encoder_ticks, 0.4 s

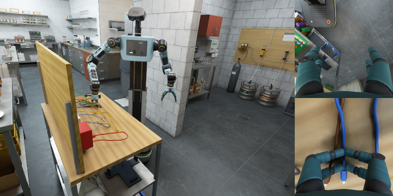R joints 3 53 -43 91 38 -61 -169, 339 -361 845, 4 -11 -99, -93 -37 0, 0, tips 19 -5 111, 19 7 111, -19 9 108, -19 -9 108. L joints -29 14 14 122 19 -96 -94, 271 339 953, 0 0 -100, 0 100 0, 112, tips 19 66 131, 19 -66 131, -19 -66 131, -19 66 131. Torso joints 926. Base. Camera 1671 204 1540, -92 -4 -39, -7 100 5
2077,2648,1561,3078,2476,1355,123,0,19,-5,111,19,7,111,-19,9,108,-19,-9,108,1720,2211,2204,3437,2263,959,982,112,19,66,131,19,-66,131,-19,-66,131,-19,66,131,926,0,0,2048

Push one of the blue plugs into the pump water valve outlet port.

2077,2645,1560,3075,2474,1356,123,0,19,7,100,19,-9,95,-19,-4,98,-19,3,97,1721,2211,2204,3437,2263,959,983,112,19,66,131,19,-66,131,-19,-66,131,-19,66,131,926,0,0,2048
